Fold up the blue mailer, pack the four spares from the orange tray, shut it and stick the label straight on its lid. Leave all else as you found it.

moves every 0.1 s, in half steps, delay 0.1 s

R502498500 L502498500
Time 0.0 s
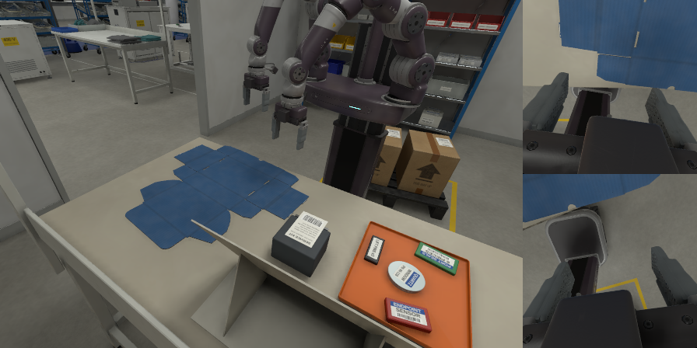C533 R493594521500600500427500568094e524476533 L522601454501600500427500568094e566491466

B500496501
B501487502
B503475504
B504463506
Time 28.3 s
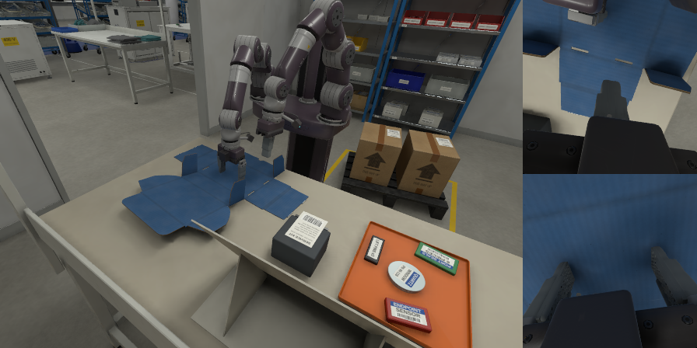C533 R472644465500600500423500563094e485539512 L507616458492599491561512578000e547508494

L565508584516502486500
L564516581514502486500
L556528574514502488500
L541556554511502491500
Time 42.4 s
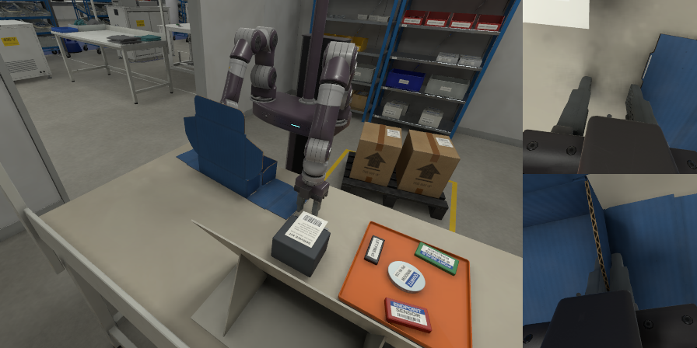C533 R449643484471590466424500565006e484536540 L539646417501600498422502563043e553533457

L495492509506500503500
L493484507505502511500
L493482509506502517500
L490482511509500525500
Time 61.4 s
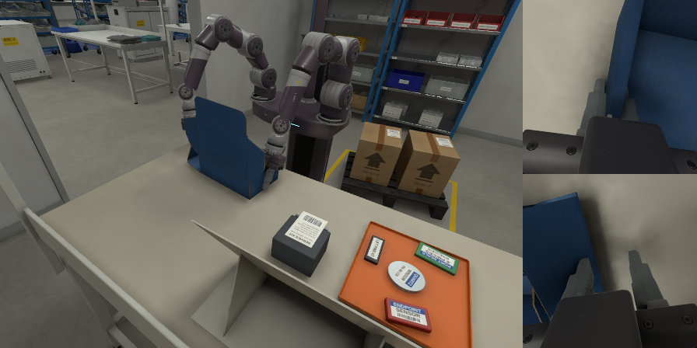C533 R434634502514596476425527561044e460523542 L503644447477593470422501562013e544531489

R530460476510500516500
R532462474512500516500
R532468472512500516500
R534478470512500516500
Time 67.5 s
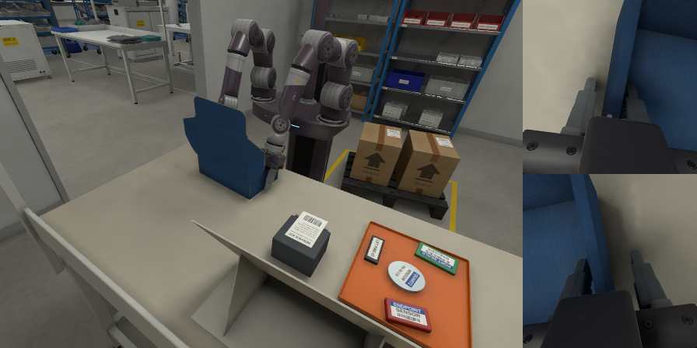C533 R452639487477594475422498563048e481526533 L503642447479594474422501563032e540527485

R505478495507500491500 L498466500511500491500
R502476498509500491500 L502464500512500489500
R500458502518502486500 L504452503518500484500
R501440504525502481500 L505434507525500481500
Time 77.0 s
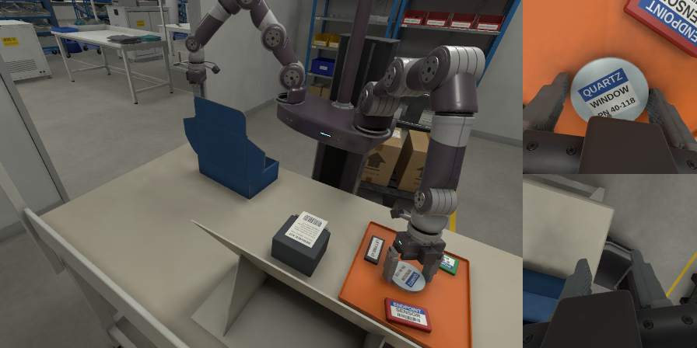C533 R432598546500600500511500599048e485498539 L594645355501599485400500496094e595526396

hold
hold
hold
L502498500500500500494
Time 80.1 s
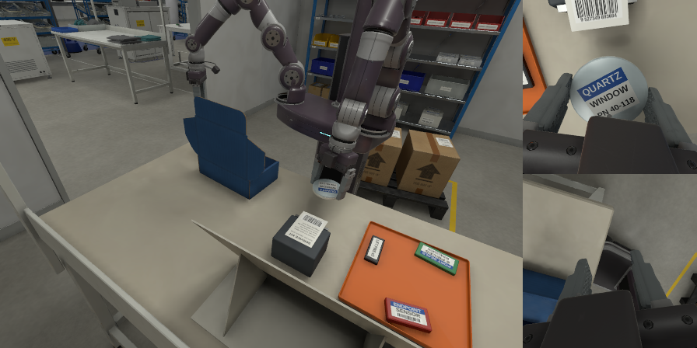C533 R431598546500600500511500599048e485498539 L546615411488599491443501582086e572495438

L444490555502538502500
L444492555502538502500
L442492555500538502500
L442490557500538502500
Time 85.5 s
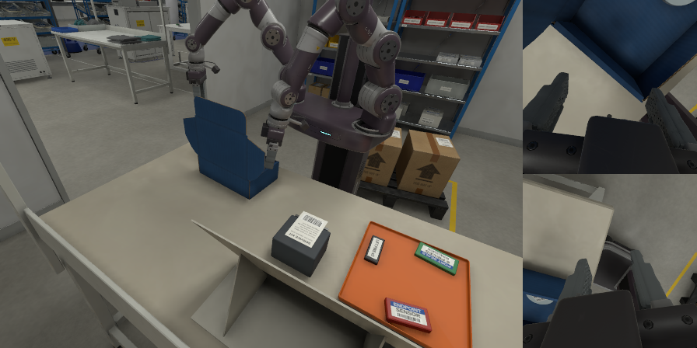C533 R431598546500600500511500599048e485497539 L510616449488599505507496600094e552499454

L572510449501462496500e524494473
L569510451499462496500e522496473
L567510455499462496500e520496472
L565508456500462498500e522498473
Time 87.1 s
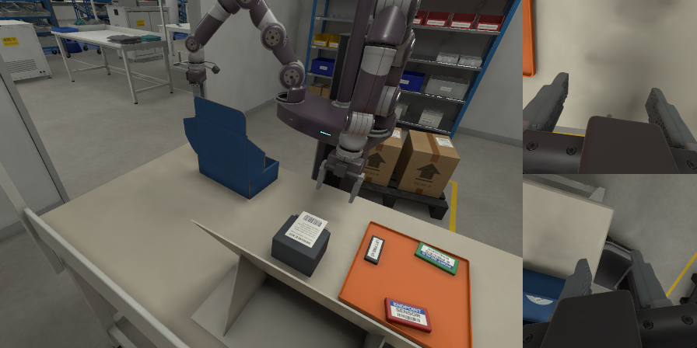C533 R431598546500600500511500599048e484497539 L560623412493600498411495546094e576499429

L559510470500462498500
L557508469500462498500
L557508467500462498500
L559510468500462498500
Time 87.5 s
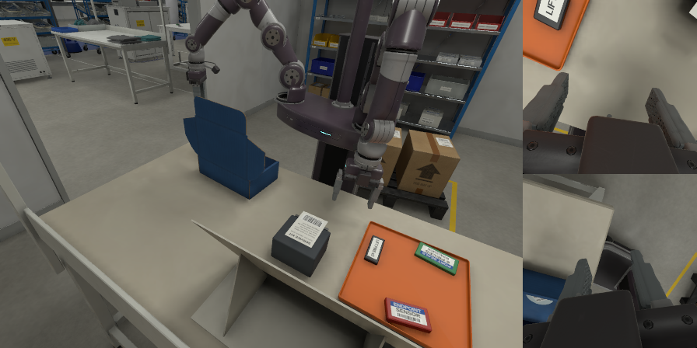C533 R431598546500600500511500599048e484497539 L572625404495600497402495519094e582500423

L561510468500462498500
L563510466502462498500
L563510466502462498500
L563510466501462496500
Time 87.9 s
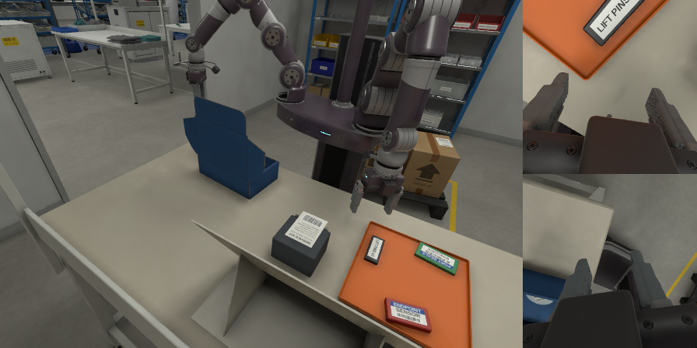C533 R431598546500600500511500599048e484497539 L584627397496600498400496491094e591502416

L565510465501462496500
L568510463500462498500
L572510461500462498500
L574510460502462498500
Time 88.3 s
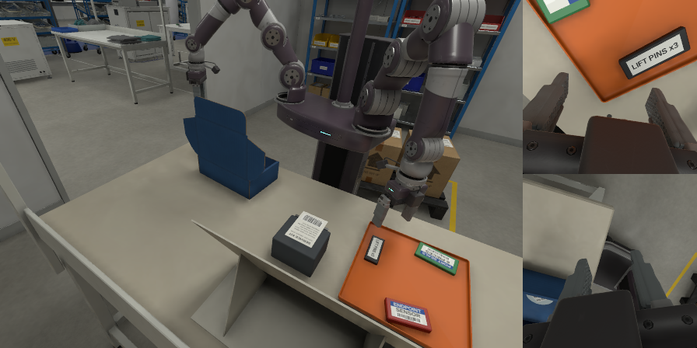C533 R431598546500600500511500599048e484497539 L598629389498600498407497464094e600506411

L576508458502462498500
L579508454500462498500
L581510453500462498500
L585512451502462498500
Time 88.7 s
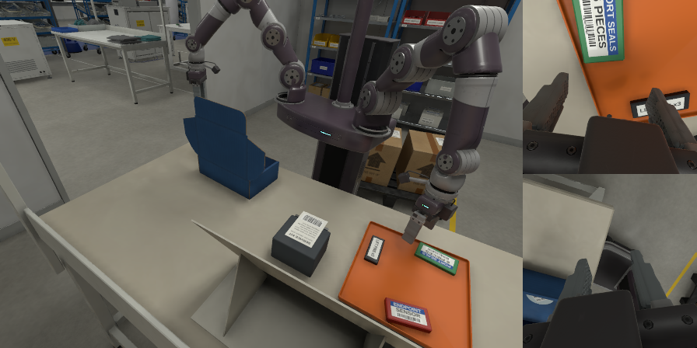C533 R432598546500600500511500599048e484497539 L613631379498600499421498439094e610511407

L583510455502466498500
L554506471500478498500
hold
hold
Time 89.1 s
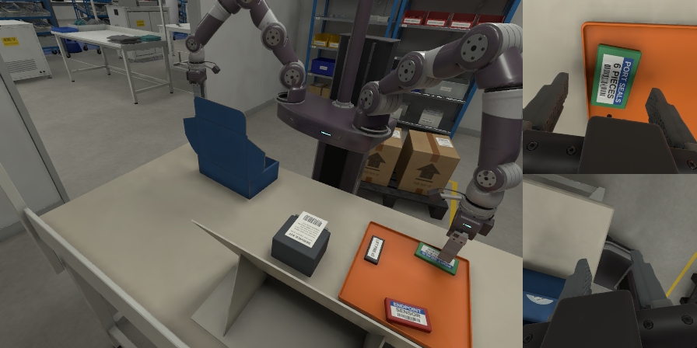C533 R432597546500600500511500599048e484497539 L627633371499600501434500425094e616516405

hold
hold
L487526504500500498460
L475552507498500498460
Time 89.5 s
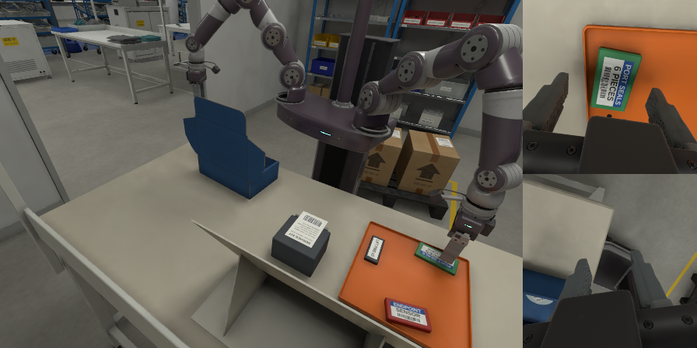C533 R432598546500600500511500599048e484497539 L626633371500600500435500424094e616517404

L479550505498500498460
L492530503500500500460
L500514502500500500460
L502504502500500500460
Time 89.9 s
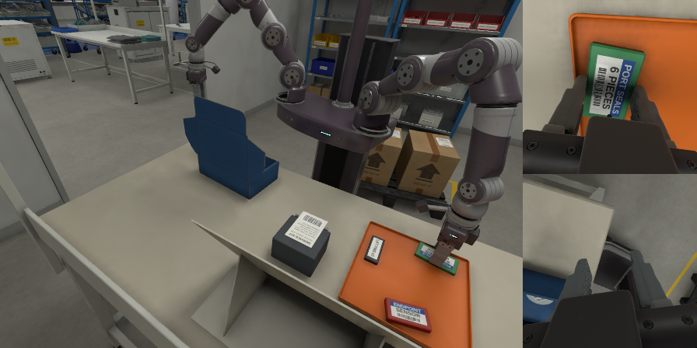C533 R431598546500600500511500599048e484497539 L623642372500600500434500424054e615522400

L501504504500500500465
hold
hold
hold
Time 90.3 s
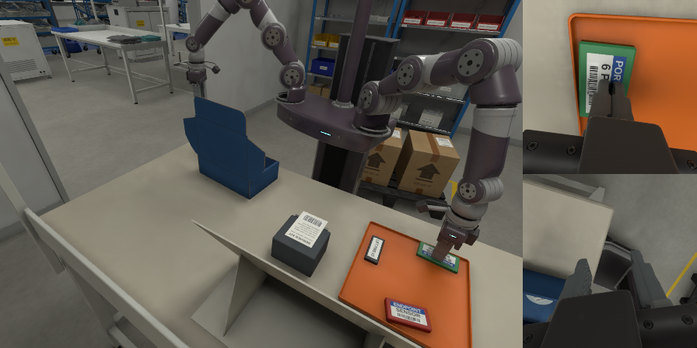C533 R431598546500600500511500599048e484497539 L623642372501600500434500425005e615522400

hold
L496504497
L491502495
L485502492
L485502492
L485502492
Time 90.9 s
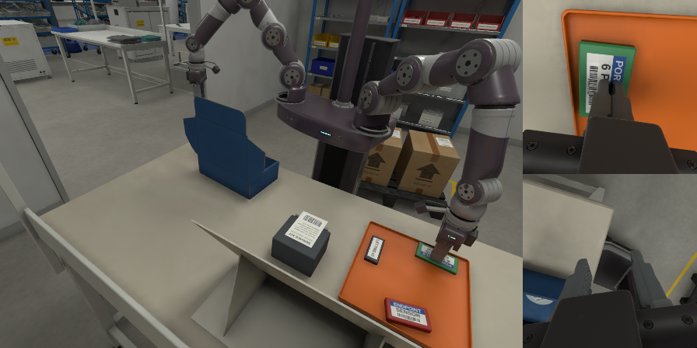C533 R432598546500600500511500599048e484497539 L621642371501600500434500424005e613522400

L487500492
L491494495
L496482497
L500458500
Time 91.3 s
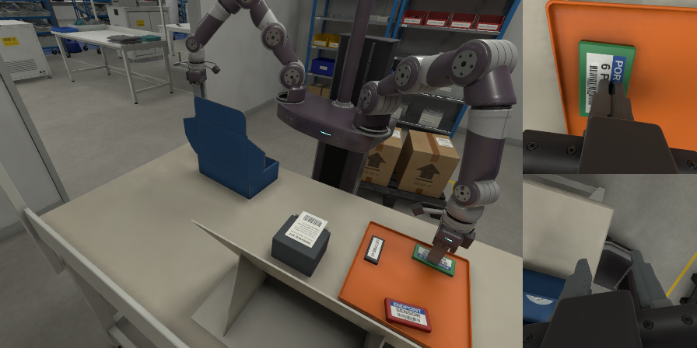C533 R432598546500600500511500599048e485497539 L618642369501600500434501425005e611522399

L502446502
L502462502
L502486502
hold
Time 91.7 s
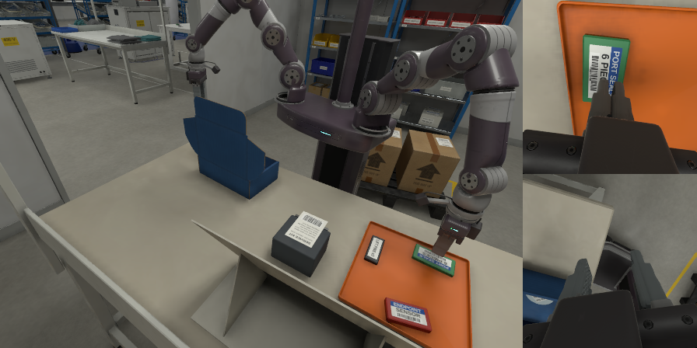C533 R432598546500600500511500599048e485497539 L618634369501600500434500425005e610516403

L500498500
L502504500500500500540
L509528505500492502540
L517552508500484502540
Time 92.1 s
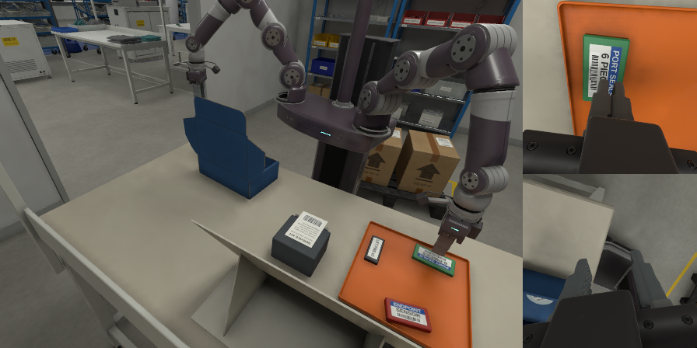C533 R432598546500600500511500599048e485497539 L618634369501600500434500425017e610516403

L513552506500488502524
L505540505
L502522502
hold
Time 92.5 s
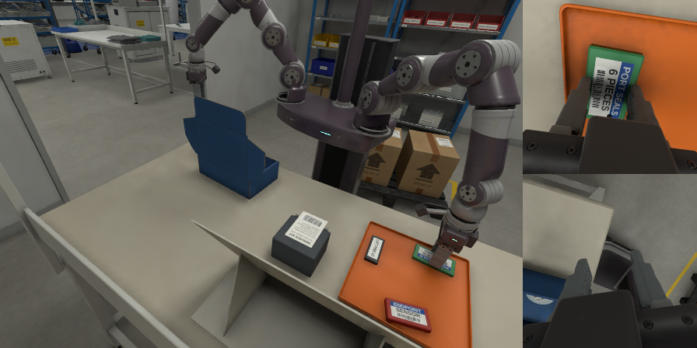C533 R431598546500600500511500599048e484497539 L620642370500600500440500420051e613523399

hold
hold
hold
hold
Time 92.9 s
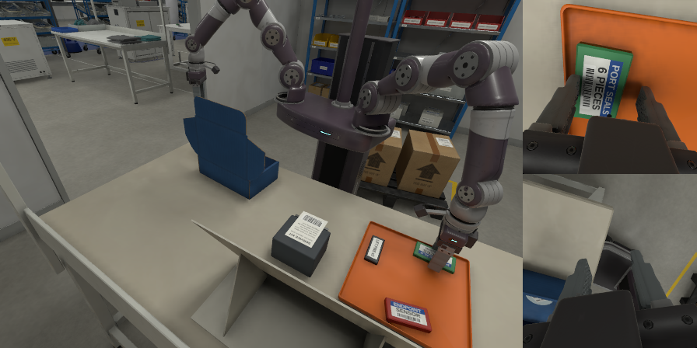C533 R431598547500600500511500599048e484497539 L621643370501600502440502420069e613523399

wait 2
L498514502
L498508500
L495508495
L491508489
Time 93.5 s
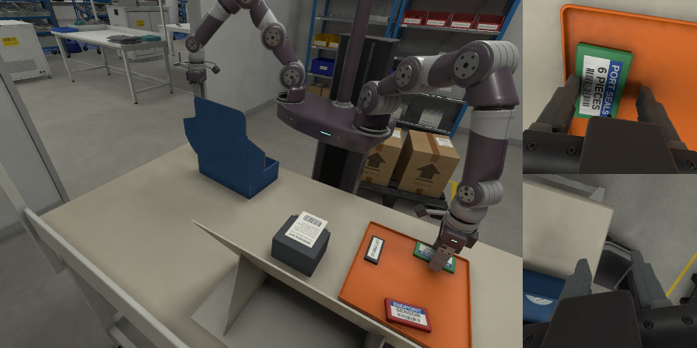C533 R432598546500600500511500599048e485497539 L620642369501600501440501420069e613523399

L488508486
L488508486
L490508486
L493506491
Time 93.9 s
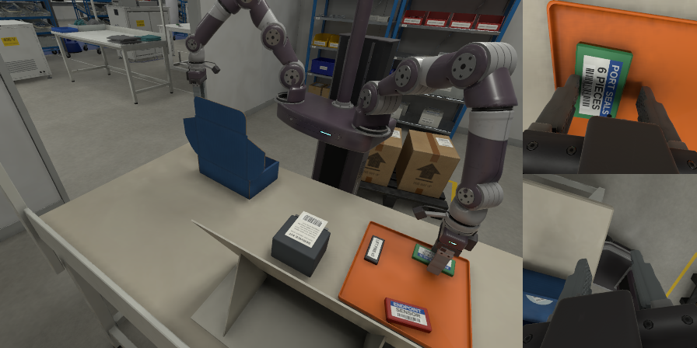C533 R431598546500600500511500599048e485497539 L618642367500600501440501420070e611524398

L497498495
L498490498
L503476505
L507466511
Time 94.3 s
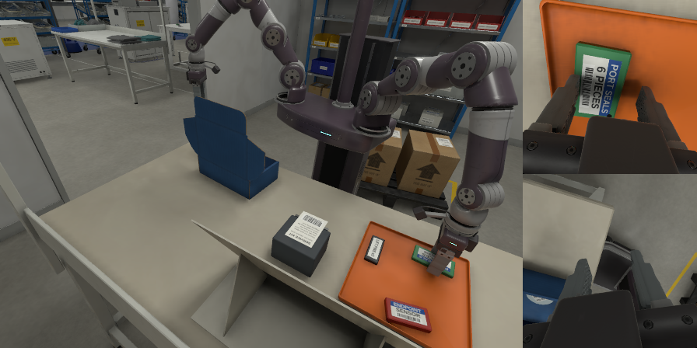C533 R432598546500600500511500599048e485497539 L618641366500600501440500420069e611523399

L508472513
L508482513
L507492509
L504496503
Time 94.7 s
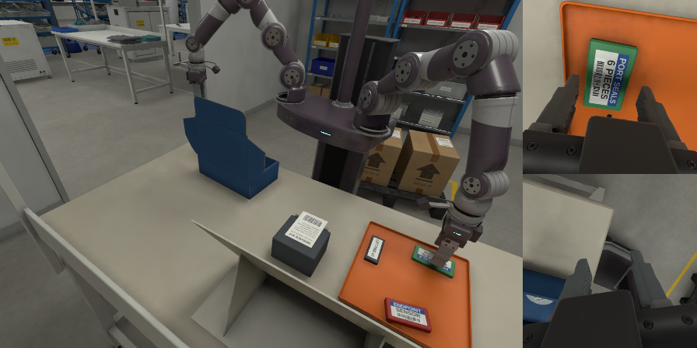C533 R432598546500600500511500599048e485497539 L619636369499600500440499420069e612518402

hold
hold
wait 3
L499498504
hold
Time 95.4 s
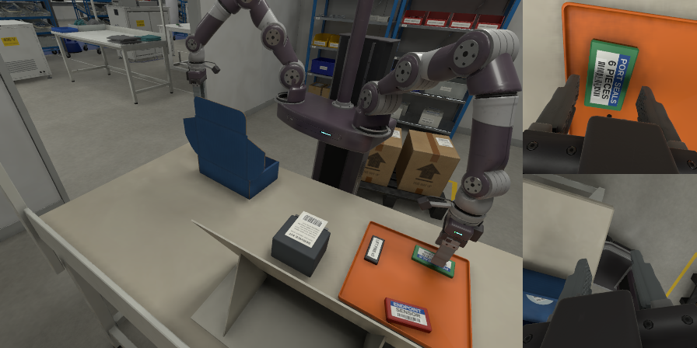C533 R432598546500600500511500599048e485497539 L619636369499600500440500420069e612518402

hold
hold
L502522502500500498507
L504542503
L502542502
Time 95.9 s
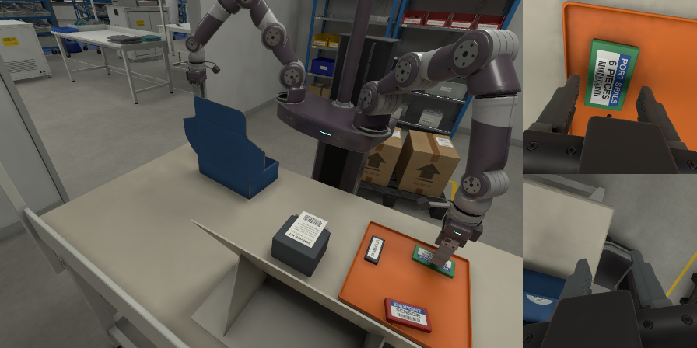C533 R432598546500600500511500599048e485497539 L619638369500600500440500420076e612519401

L502532500
L502518502
hold
hold
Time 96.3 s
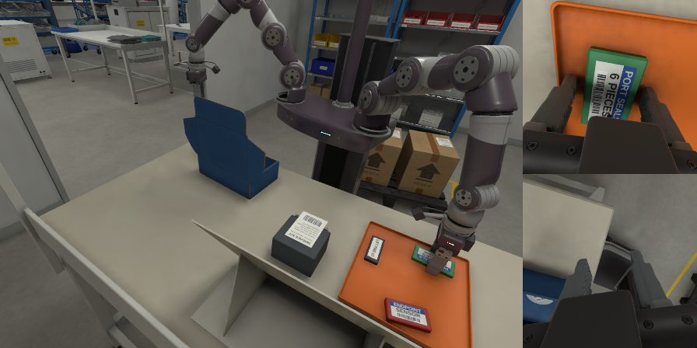C533 R432598546500600500511500599048e485497539 L620645369500600500440501420076e613525398

L500498502500500500494
hold
L500498500500500500494
hold
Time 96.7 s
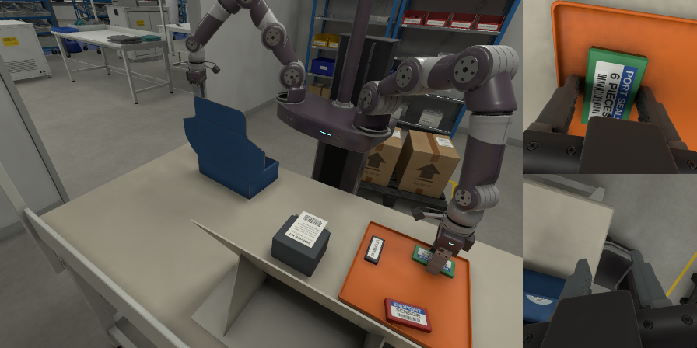C533 R432598546500600500511500599048e485497539 L620645369500600500440501420064e613525398

L502498502498500500494
hold
L502498502500500500494
hold
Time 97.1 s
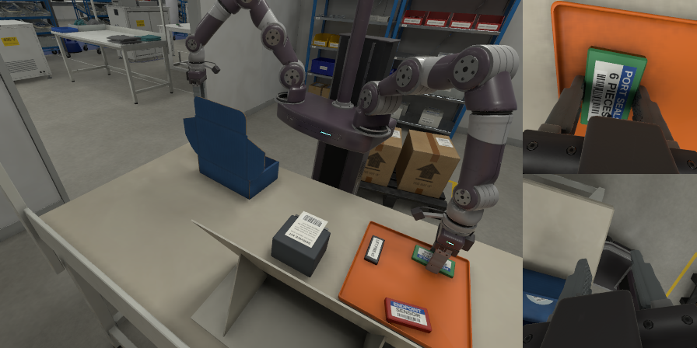C533 R432598546500600500511500599048e485497539 L620645369501600500440500420058e613525398

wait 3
L500496502
L498486502
L486456510500502500500
L471432522500506500500
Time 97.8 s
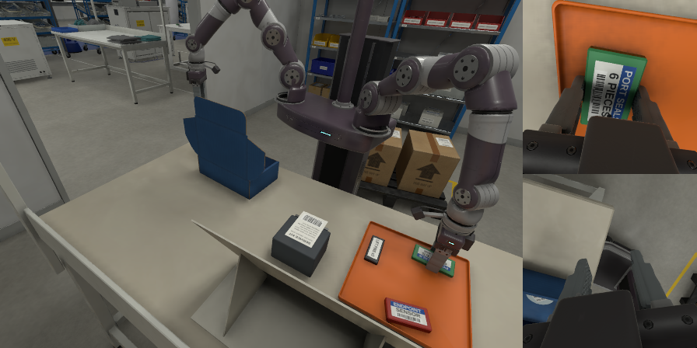C533 R432598546500600500511500599048e485497539 L619643369501600500440500420057e611521400

L446444541500512500500
L426468556502516500500
L415482561502520502500
Re502500500 L413484563502524502500e445468517
